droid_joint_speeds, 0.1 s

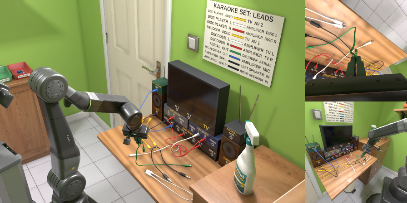R joints 6 7 109 18 45 -42, 432 -54 955, 37 17 -91, -43 90 0, 3. Torso joints 365. Base. Camera -393 -850 1822, 66 57 -49, 65 -76 -1

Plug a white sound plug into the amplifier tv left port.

[-0.07, 0.07, 0.21, -0.02, -0.34, 0.18, 1.00, 0.000, 0.000, 0.000, 0.00]
